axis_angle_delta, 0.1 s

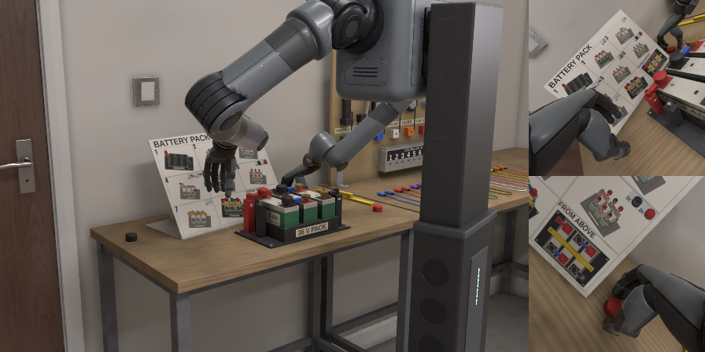R 546 -319 22, -1 0 -100, 100 0 -1, 46, tips 17 15 124, 26 78 125, 6 78 125, -15 77 121. L 481 99 155, 2 0 -100, -87 50 -1, 45, tips 17 -16 124, 26 -77 125, 6 -78 124, -15 -77 121. Base. Camera -563 1270 538, 60 -77 -22, -79 -61 0

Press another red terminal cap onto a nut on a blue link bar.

right position: -0.1 0.1 -0.8; rotation: -0.22 -0.90 -0.38 0.1; gripper: 4.6; thumb: 0.0 0.0 0.0; index: 0.0 0.0 0.0; middle: 0.0 0.1 0.0; ring: 0.0 0.0 0.0
left position: 0.0 0.0 0.0; gripper: 4.5; thumb: 0.0 0.0 0.0; index: 0.0 0.0 0.0; middle: 0.0 -0.1 0.0; ring: 0.0 0.0 0.0
base: 0.0 0.0 0.0
